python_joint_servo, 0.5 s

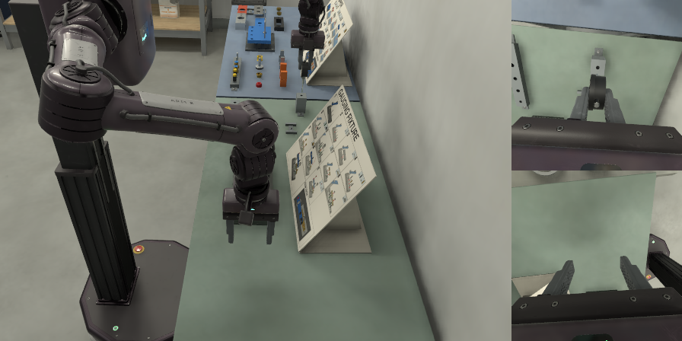R joints 111 76 -129 104 -71 0 26, 412 -415 1043, 0 0 -100, -100 0 0, 70. L joints 99 43 -123 63 -69 17 22, 578 386 1052, 0 0 -100, 100 0 0, 21. Torso joints 902. Base. Camera 421 -1049 1754, 0 77 -64, 100 2 3
right.servo_j([1.942, 1.329, -2.257, 1.810, -1.235, 0.004, 0.448])
right.gripper.move(0.070)
left.servo_j([1.726, 0.750, -2.139, 1.106, -1.199, 0.303, 0.386])
left.gripper.move(0.021)
torso.move(0.902)
base.move(0.000, 0.000, 0.000)

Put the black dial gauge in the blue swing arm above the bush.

right.servo_j([1.941, 1.328, -2.257, 1.809, -1.232, 0.004, 0.448])
left.servo_j([1.790, 0.664, -2.041, 1.348, -1.281, 0.238, 0.684])
left.gripper.move(0.000)
